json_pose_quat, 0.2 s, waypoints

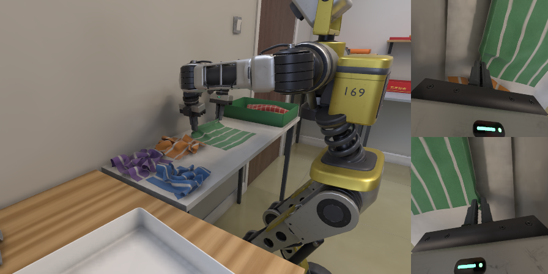R 553 -234 45, -1 18 -98, 100 3 0, 9. L 545 -30 46, 1 -18 -98, -100 -4 0, 2. Base. Camera -150 805 413, 57 -75 -35, -79 -61 1
{"right": {"position": [0.553, -0.234, 0.045], "rotation": [0.064, -0.692, -0.716, -0.061], "gripper": 0.009}, "left": {"position": [0.545, -0.030, 0.046], "rotation": [0.062, 0.716, -0.692, 0.065], "gripper": 0.002}, "base": [0.000, 0.000, 0.000]}

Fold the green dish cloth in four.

{"right": {"position": [0.545, -0.236, 0.060], "rotation": [0.062, -0.693, -0.716, -0.061], "gripper": 0.004}, "left": {"position": [0.539, -0.029, 0.060], "rotation": [0.059, 0.714, -0.695, 0.062], "gripper": 0.000}}
